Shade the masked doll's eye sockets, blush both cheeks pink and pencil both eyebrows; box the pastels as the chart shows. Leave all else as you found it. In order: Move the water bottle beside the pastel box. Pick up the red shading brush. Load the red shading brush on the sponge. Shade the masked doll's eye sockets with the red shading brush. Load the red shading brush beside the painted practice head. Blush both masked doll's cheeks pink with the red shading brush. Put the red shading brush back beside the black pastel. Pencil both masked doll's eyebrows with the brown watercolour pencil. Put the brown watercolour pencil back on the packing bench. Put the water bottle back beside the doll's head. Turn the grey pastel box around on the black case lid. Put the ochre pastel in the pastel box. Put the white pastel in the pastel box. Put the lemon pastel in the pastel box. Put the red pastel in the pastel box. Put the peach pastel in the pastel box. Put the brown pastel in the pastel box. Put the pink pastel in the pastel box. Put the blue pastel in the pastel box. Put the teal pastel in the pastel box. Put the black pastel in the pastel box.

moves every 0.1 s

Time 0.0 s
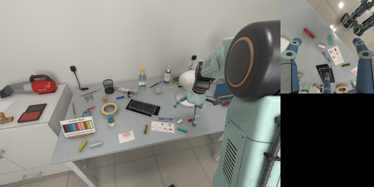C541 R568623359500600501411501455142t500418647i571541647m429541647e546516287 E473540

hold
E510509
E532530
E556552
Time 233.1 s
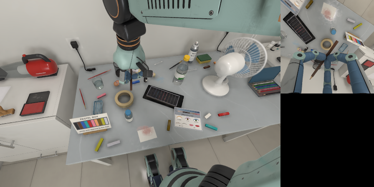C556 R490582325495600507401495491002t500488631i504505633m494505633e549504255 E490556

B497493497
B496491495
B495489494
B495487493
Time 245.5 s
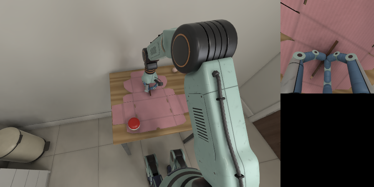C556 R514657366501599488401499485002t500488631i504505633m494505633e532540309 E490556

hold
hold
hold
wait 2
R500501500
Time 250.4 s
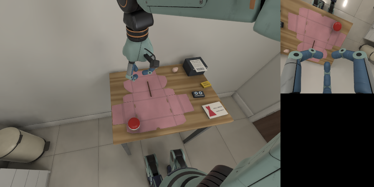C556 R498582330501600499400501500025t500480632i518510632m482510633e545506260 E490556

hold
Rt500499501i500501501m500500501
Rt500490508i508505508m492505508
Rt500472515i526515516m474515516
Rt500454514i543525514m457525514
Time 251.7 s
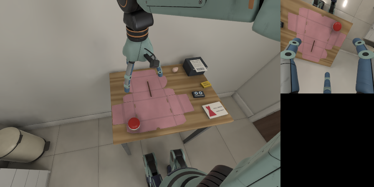C556 R498582330500600498400500500142t500418646i570540647m429541647e545506260 E490556

B494507509
B491510512
B488513516
B486516519
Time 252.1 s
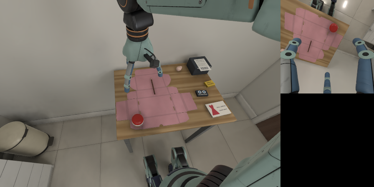C556 R498582330500600498400500500142t500418646i570540647m429541647e545506260 E490556

B484519523
B482521526
B480523529
B478525531
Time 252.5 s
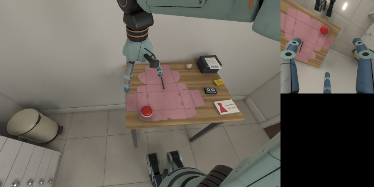C556 R498582330501600498400501500142t500418646i570540647m429541647e545506260 E490556

B476526533
B474528536
R501500500 B472531540
B471532541
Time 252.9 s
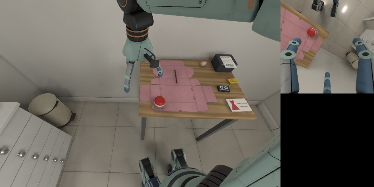C556 R498582330501600498400501500142t500418646i570540647m429541647e545506260 E490556

B469533542
B468535544
B466537547
B466537547
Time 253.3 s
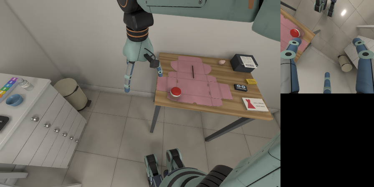C556 R498582330500600498400500500142t500418646i570540647m429541647e543506257 E490556

B466537547
B465538549
B465538549
B464539550
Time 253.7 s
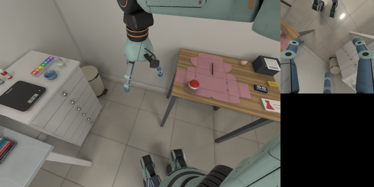C556 R498582330501600498400501500142t500418646i570540647m429541647e545506260 E490556

B465538548
B465538548
B466537547
B467536545
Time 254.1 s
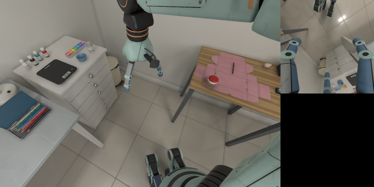C556 R498582330501600498400501500142t500418646i570540647m429541647e546506260 E490556

B468535544
B469533543
B470532542
B472531540
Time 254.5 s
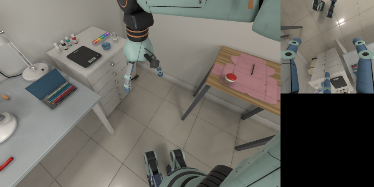C556 R498582330501600498400501500142t500418646i570540647m429541647e546506260 E490556

B473530538
B475528535
B477526533
B479524529
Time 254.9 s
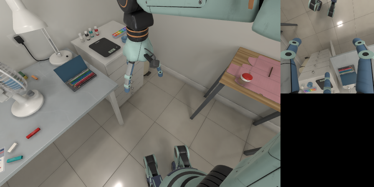C556 R498582330501600499400501500142t500418646i570540647m429541647e546506260 E490556

B481521526
B483519523
B486516521
B488513517
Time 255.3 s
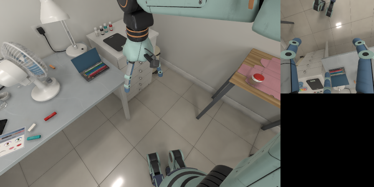C556 R498582330501600498400501500142t500418646i570540647m429541647e545506259 E490556

B491511513
B493508510
B496505506
hold
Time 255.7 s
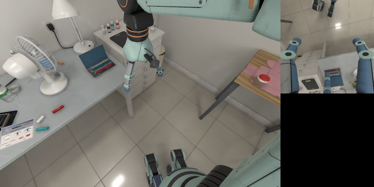C556 R498582330501600499400501500142t500418646i570540647m429541647e546506260 E490556

B500502501
B502503502
B504506504
B505509506
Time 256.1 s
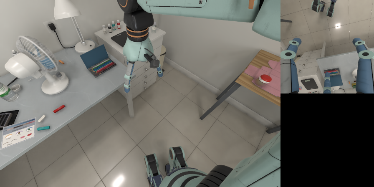C556 R498582330500600498400500500142t500418646i570540647m429541647e545506260 E490556

B506511507
B507513509
B509516510
B510519512
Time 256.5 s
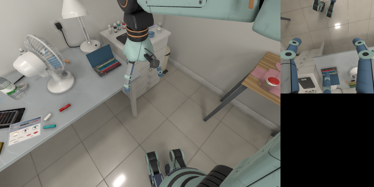C556 R498582330500600498400500500142t500418646i570540647m429541647e545506260 E490556

B511520513
B513523515
B514525516
B515527518
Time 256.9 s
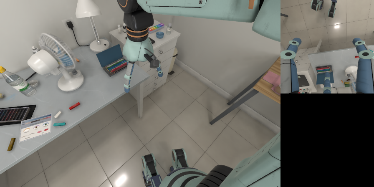C556 R498582330500600498400500500142t500418646i570540647m429541647e545506260 E490556

B516528519
B517530519
B518533521
B519534522
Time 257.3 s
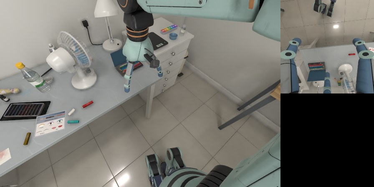C556 R498582330500600498400500500142t500418646i570540647m429541647e545506260 E490556

B520535523
B520536523
B520537524
B521538524
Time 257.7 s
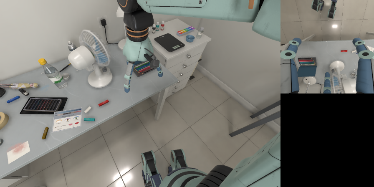C556 R498582330501600498400501500142t500418646i570540647m429541647e545506260 E490556

B521539525
B522540526
B522540526
B523540526
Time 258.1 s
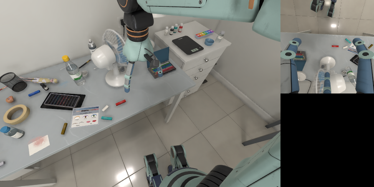C556 R498582330501600498400501500142t500418646i570540647m429541647e545506260 E490556

B522540526
B522540526
B522541526
B523541526
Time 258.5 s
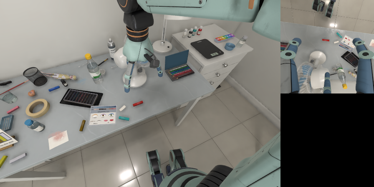C556 R498582330501600498400501500142t500418646i570540647m429541647e545506260 E490556

B522540526
B522539525
B521538524
B520537524
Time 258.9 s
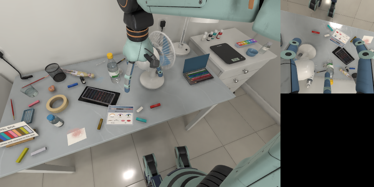C556 R498582330501600498400501500142t500418646i570540647m429541647e545506260 E490556

B520537524
B520535523
B518533521
B518532521
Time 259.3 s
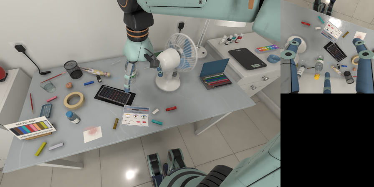C556 R498582330501600498400501500142t500418646i570540647m429541647e545506260 E490556

B517530520
B516528518
B514526517
B513524516
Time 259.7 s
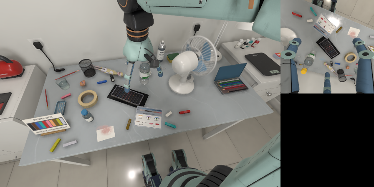C556 R498582330501600498400501500142t500418646i570540647m429541647e545506260 E490556

B512522514
B511520512
B510518511
B509515510
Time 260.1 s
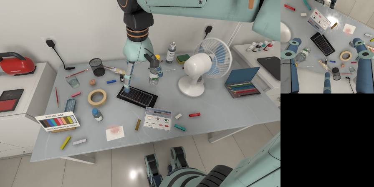C556 R498582330501600498400501500142t500418646i570540647m429541647e545506260 E490556

B508513509
B506511507
B505508505
B503505503
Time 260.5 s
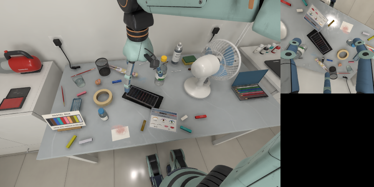C556 R498582330501600498400501500142t500418646i570540647m429541647e546506260 E490556

B502502502
hold
hold
hold
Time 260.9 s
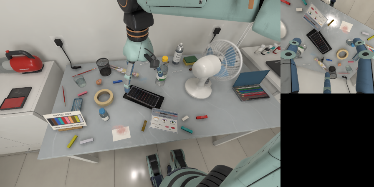C556 R498582330500600498400500500142t500418646i570540647m429541647e545506260 E490556

hold
R507502509501506500500t500506501i495497500m505497500
R515505520502514500500t500513501i490494500m510494500
R523508532504522501500t500512500i490495500
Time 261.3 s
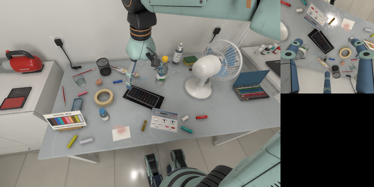C556 R501583334500600500400500509134t500425647i565537647m435538648e545506261 E490556

R528509541505528501500t500509499i491495499m508495499
R533510546505531502500t500505499i491495499m508495499
R535512549506533502500t500505500i491494500m509495500
R535512548506534503500t500505500i489494500m510494500
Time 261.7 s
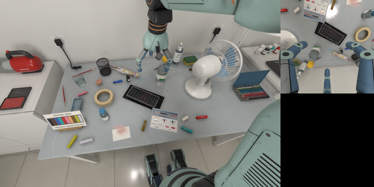C556 R513586351499600506411496546113t500434647i554531646m444532647e544508269 E490556

R534511547506533503500t500507500i489494500m510494500
R532510544505531504500t500508500i490494500m510494500
R528509539505527504500t500508500i490494500m510494500
R521507530504520503500t500508500i496497500m509495500
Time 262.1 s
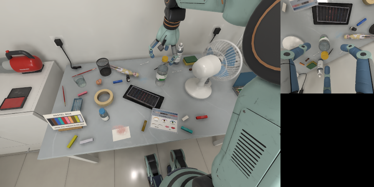C556 R529591372497599514447487583085t500444647i541523647m458524647e544513279 E490556

R514505520503514502500t500508500i496498500m504498500
R507503510t500509500i497498500m504498500
Rt500501500i498499500
Rt500505499i490495498m511494498
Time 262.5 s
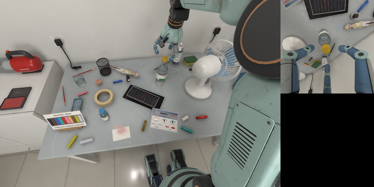C556 R533593378497599517458484589072t500453647i537521647m463521647e545515283 E490556

Rt500505500i499500500m501499500
hold
hold
Rt500501500
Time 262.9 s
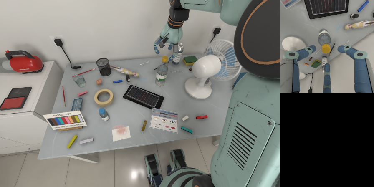C556 R532593378498598517457483589066t500458647i535521647m465520647e545515283 E490556

Rt500501500i501500500m499501500
R501501500
R502509502
R503517505500501500500
R503522506
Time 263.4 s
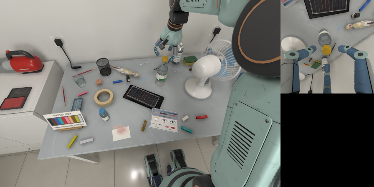C556 R533596379498598517458483589066t500459647i536521647m464521647e545516284 E490556

R502523505
R501520504
R501515503
R500509502
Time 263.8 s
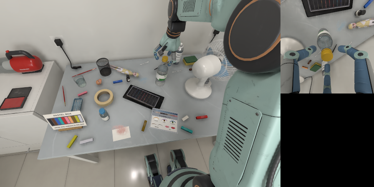C556 R534605381498598517458483589066t500459647i536521647m464521647e545518288 E490556

R500503500
hold
hold
Rt500506500i495497500m505497500
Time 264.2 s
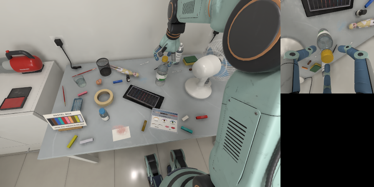C556 R534606381498598517458483589066t500459647i536521647m464521647e545518288 E490556

Rt500512500i490494500m511494500
Rt500512500i490494500m511494500
Rt500512500i489494500m511494500
Rt500512500i489494500m511493500
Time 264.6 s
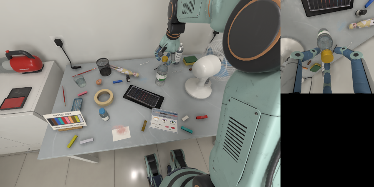C556 R534606381498598517458483589044t500471647i527515647m474515647e545518288 E490556

Rt500512500i489494500m511493500
Rt500501499i498499499m502499499
Rt500504497i494496496m506497496
Rt500509494i487491491m512493492
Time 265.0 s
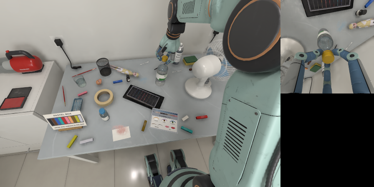C556 R534606381498598517458483589025t500478646i519511646m484509646e545518288 E490556

Rt500507496i492494495m507496495
Rt500507497i491494495m507496496
Rt500508497i491493495m507496496
Rt500509496i490493495
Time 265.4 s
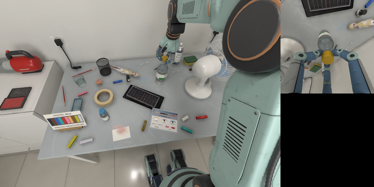C556 R534606381498599517458484589022t500480645i517511645m486508644e545518288 E490556

Rm508496496
Ri490492494
Rt500509496m509496495
Ri489491494
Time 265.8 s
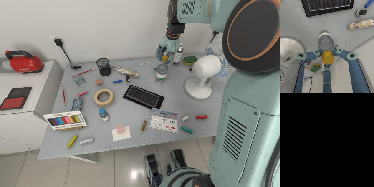C556 R534606381498599517458484589021t500480645i517510645m486508644e545518288 E490556

R500498500t500510496m509495495
R500497500t500510495i488491493m510495494
Rt500511495
Ri488490493
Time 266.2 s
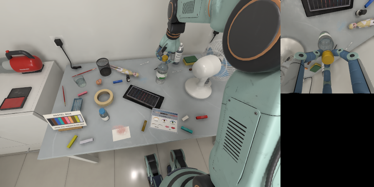C556 R534606381498598517458484589021t500480645i517510645m487508643e545518288 E490556

Ri487490493
Ri487490492m510494494
R500494500t500512494i486490492m511494494
R499487501
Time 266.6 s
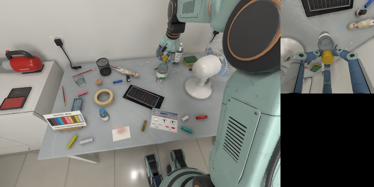C556 R534605381498598517458484589021t500480645i517510645m487507643e545518288 E490556

R494484505t500513494i485489491m512493493
R485486512
R477492518
R472497522
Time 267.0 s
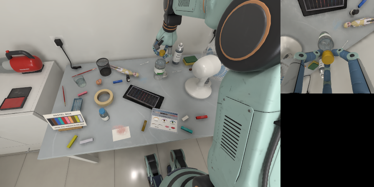C556 R528600386498599517458484589020t500480645i517510645m487507643e543520291 E490556

R471499524
R470499525
R470499525
R471499524
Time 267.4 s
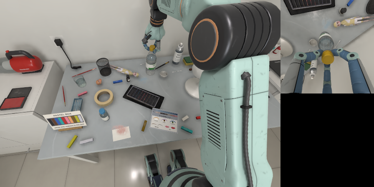C556 R517600395498599517458484589020t500480645i518510645m487507643e537530302 E490556

R473500522
R477503519
R485506512
R493509506i486488492m511493494
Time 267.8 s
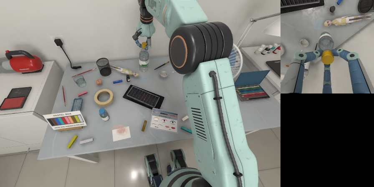C556 R506602404498599517458484589020t500480645i517510645m487507643e532541310 E490556

R498508502
R500504500
R500500500
hold
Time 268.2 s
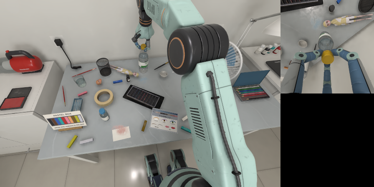C556 R505604405498599517458484589020t500480645i518509645m487507644e531542311 E490556

hold
hold
hold
R500499499
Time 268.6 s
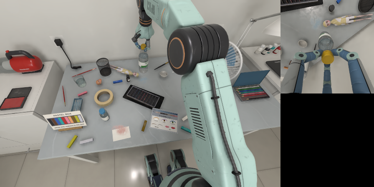C556 R505604405498598517458483589020t500480645i518509645m487507644e531542311 E490556

hold
R500499500
hold
hold
